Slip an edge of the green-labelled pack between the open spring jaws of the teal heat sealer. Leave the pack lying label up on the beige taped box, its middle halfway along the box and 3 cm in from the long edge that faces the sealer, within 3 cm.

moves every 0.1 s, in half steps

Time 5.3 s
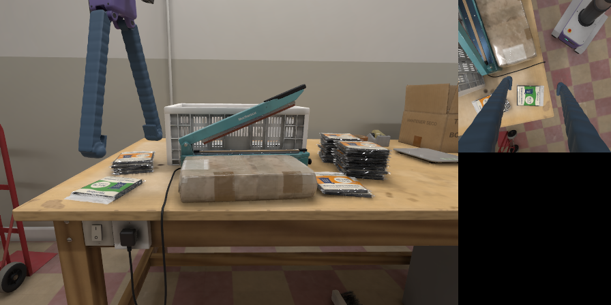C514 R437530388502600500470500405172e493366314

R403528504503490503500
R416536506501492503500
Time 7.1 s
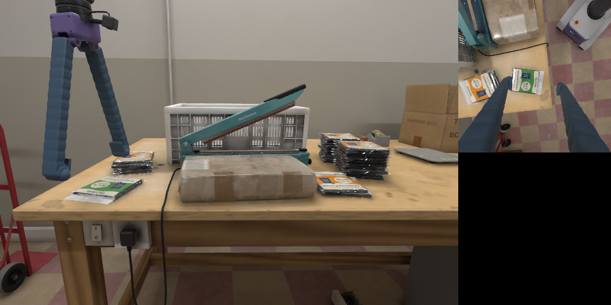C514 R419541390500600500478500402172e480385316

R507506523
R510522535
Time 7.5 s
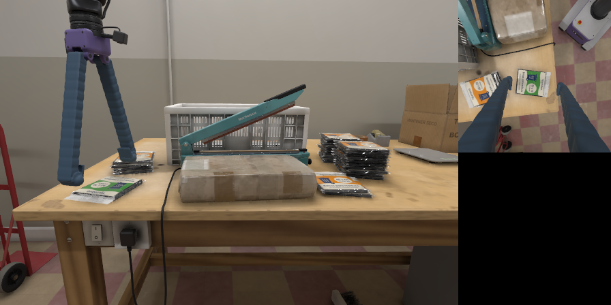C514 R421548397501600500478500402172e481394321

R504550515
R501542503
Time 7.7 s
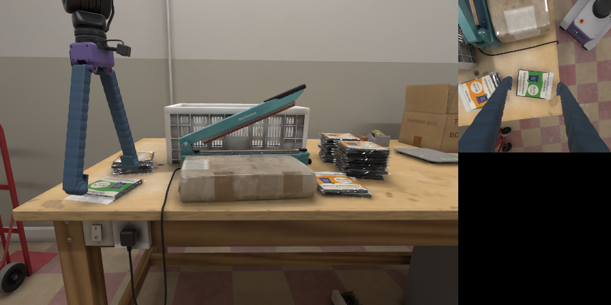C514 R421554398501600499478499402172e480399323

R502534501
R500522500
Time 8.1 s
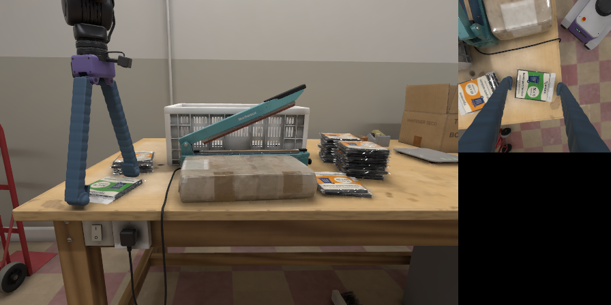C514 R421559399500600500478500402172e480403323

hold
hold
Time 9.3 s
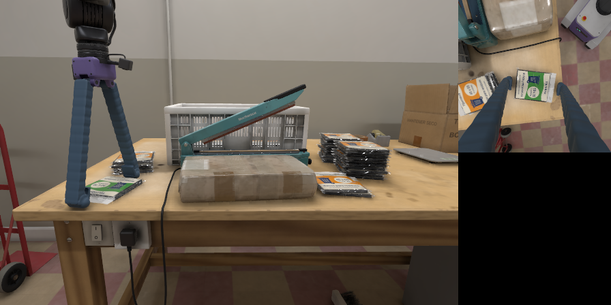C514 R421560399500600500478500402172e480403323

hold
hold
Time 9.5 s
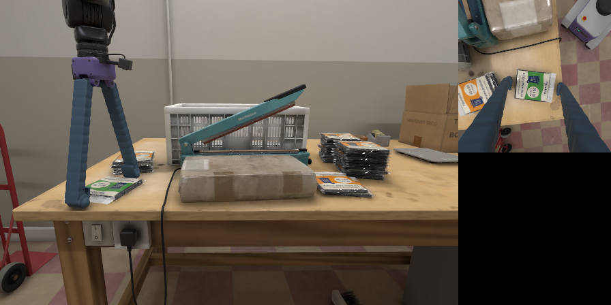C514 R421560399500600500478500402172e480403323

hold
hold
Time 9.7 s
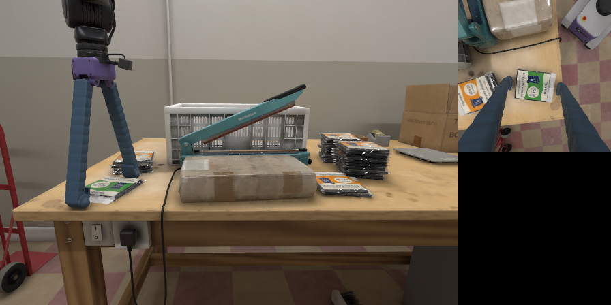C514 R421560399500600500478500402172e480403323

R500496500500500500480
R500494500500500500460
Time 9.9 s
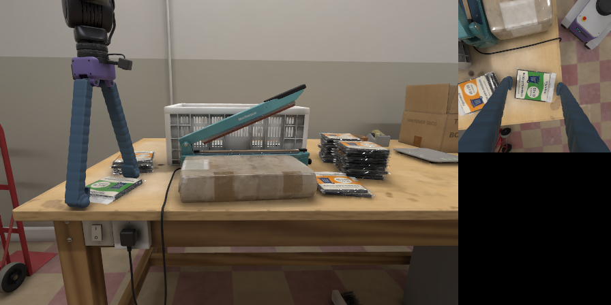C514 R421560399500600500478500402167e480403323

R500492500500500500460
R502494501500498500460
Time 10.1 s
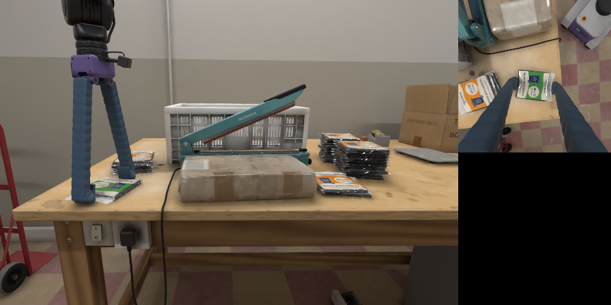C514 R421559399500600500478500402128e480403323

R504498502500500500490
R501498498500500500490
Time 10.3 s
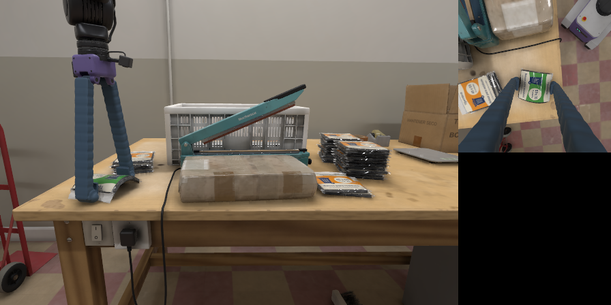C514 R421559399500600500478500402124e480402323

R502496496500500500490
R501494498500500500490
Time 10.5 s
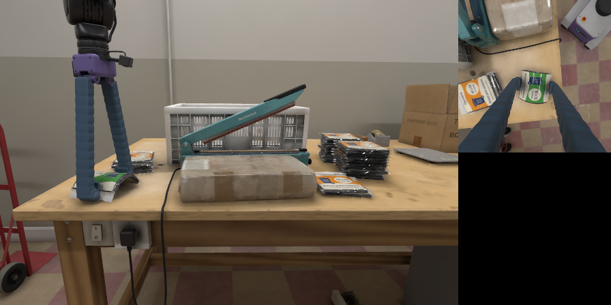C514 R421559399500600500478500402111e480402324

R501496498500500500490
R500494500500500500490
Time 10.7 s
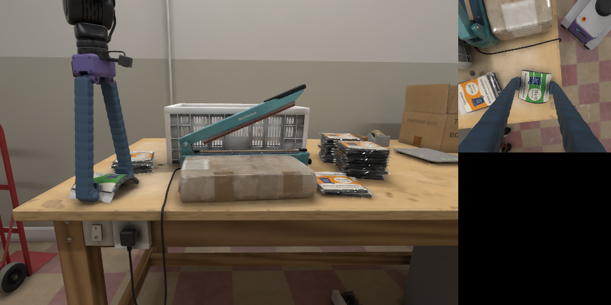C514 R421559399500600500478500402107e480402323

R500494500500500500490
R501496498500500500490
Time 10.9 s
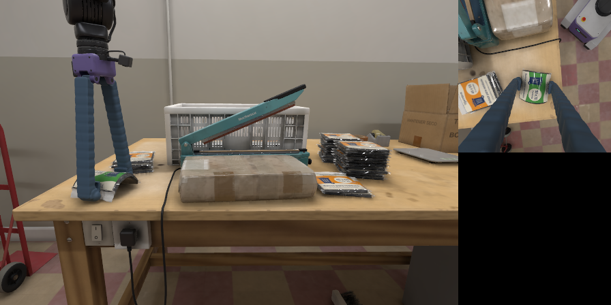C514 R421558399500600500478500402099e480403323

R501496498502500501490
R501498498502500501490
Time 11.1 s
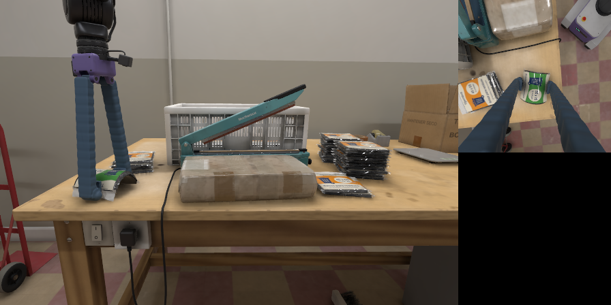C514 R421558399500600500478500402095e480402323

R503496499500500500490
R504496502500500500490
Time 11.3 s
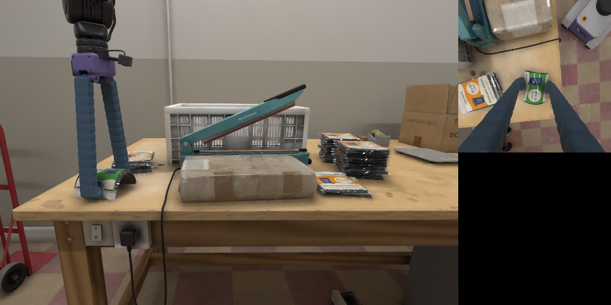C514 R421558399500600500478500402085e480401323

R502498501500500500490
R501498498501500498490
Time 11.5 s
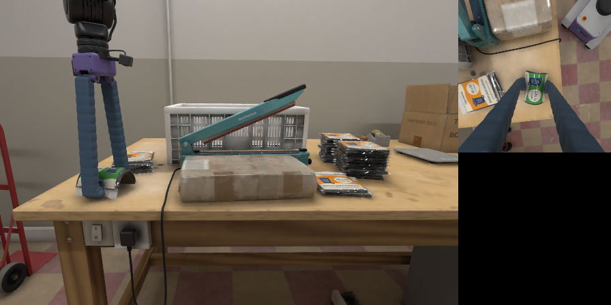C514 R421558399500600500478500402074e480401323

R501498498501500498490
R502498501500500500490
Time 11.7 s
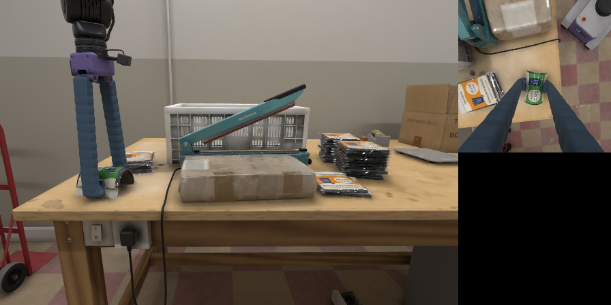C514 R421558398500600500478500402065e480401323

R503500503500500500492
hold
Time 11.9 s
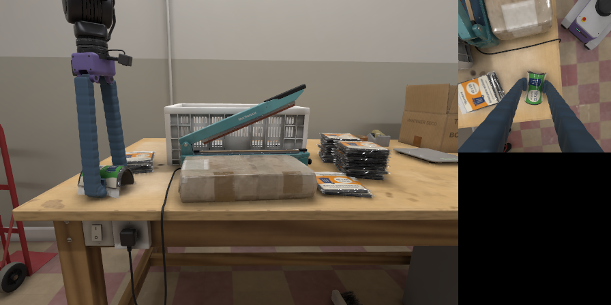C514 R421558399500600500478500402061e480402323

hold
hold
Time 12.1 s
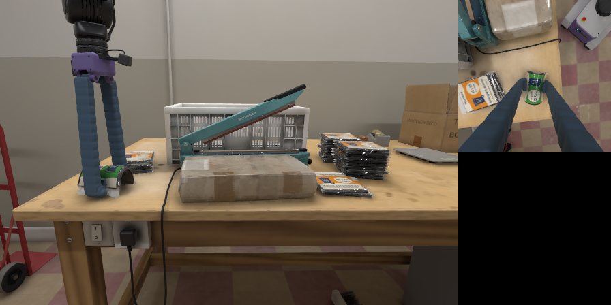C514 R421558399500600500478500402061e480402323

hold
hold
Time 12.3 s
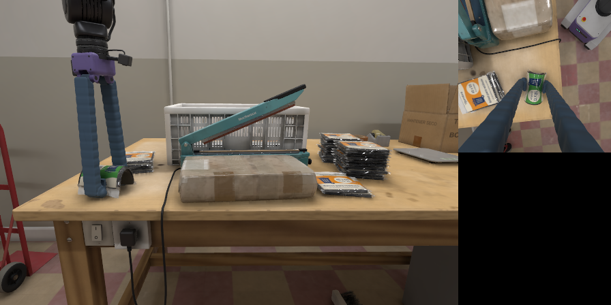C514 R421558399500600500478500402061e480402323

hold
hold
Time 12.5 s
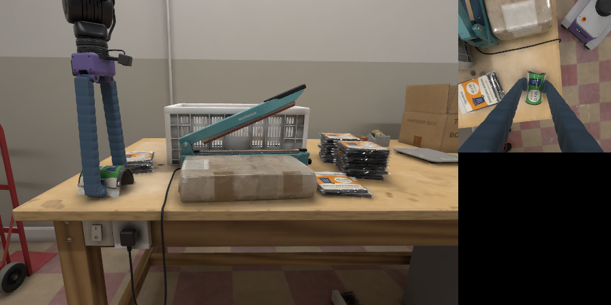C514 R421558399500600500478500402061e480402323

hold
hold
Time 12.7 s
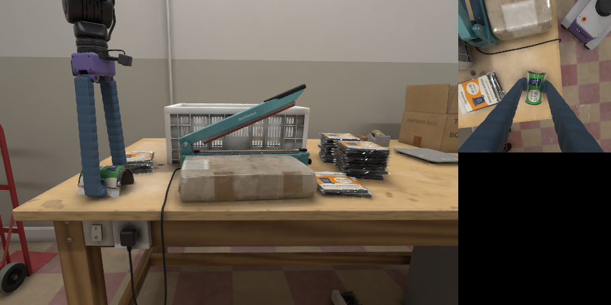C514 R421558399500600500478500402061e480402323

hold
hold
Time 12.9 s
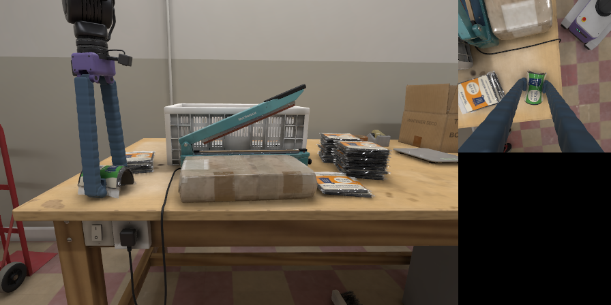C514 R421558399500600500478500402061e480402323

hold
hold
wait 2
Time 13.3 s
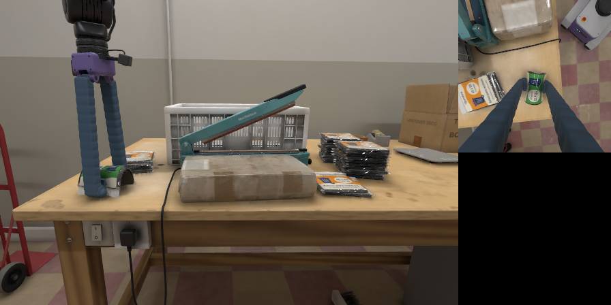C514 R421558399500600500478500402061e480402323

hold
hold
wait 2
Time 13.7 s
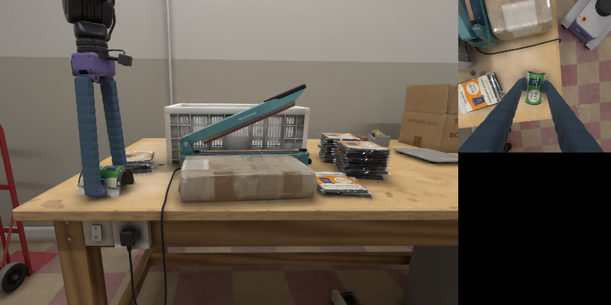C514 R421558399500600500478500402061e480402323

hold
hold
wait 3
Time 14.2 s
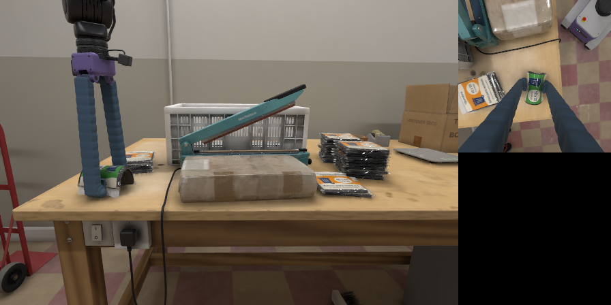C514 R421558399500600500478500402061e480402323

hold
hold
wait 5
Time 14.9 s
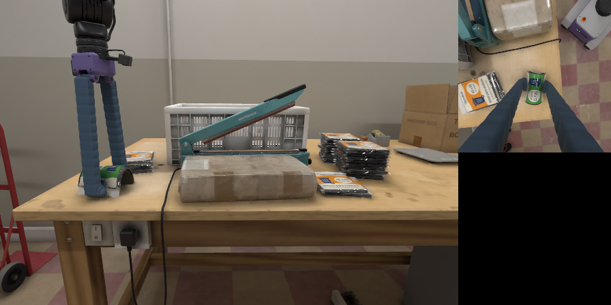C514 R421558399500600500478500402061e480402323

hold
hold
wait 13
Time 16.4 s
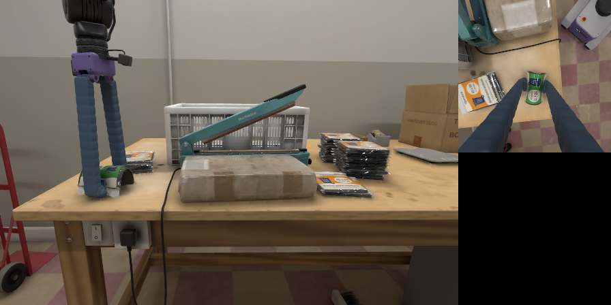C514 R421558399500600500478500402061e480402323

hold
R500488500
R502474501
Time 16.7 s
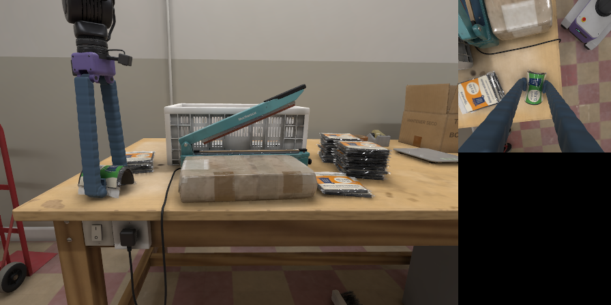C514 R421558399500600500478500402061e480402323

R503452499500502500500
R505432498500506500500
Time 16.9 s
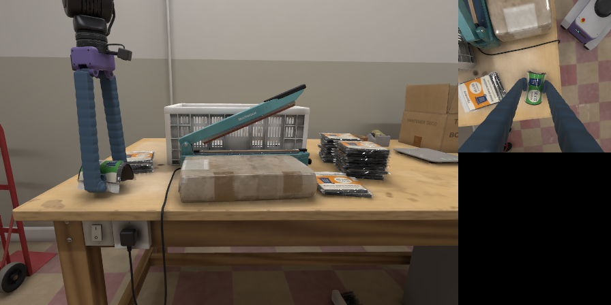C514 R421553399500600500478500402061e481399322

R516416499500514500500
R533412500500522500500
